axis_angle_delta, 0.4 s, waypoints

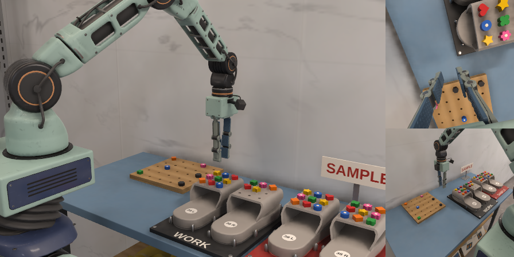R 588 -115 118, -1 0 -100, -100 -1 1, 33. Base. Camera -497 -849 536, 76 60 -25, 61 -79 -1

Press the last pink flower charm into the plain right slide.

position: 8.5 13.0 -4.6; rotation: -0.01 -0.62 0.78 0.6
base: 0.0 0.0 0.0
